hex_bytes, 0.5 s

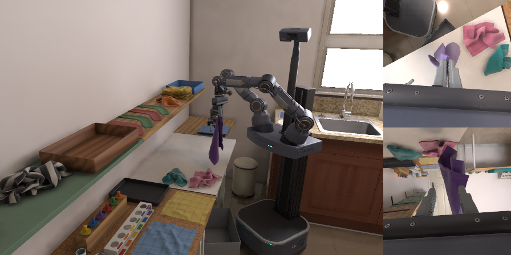R 182 715 1994, -8 37 -93, 100 0 -8, 40. L 205 534 1799, 12 98 -13, -74 0 -68, 3. Base. Camera 1670, 0 33 94, 100 -1 0

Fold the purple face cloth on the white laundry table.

83C8527989167AF86FA2A7FC7998018A37FE466FF8800800800
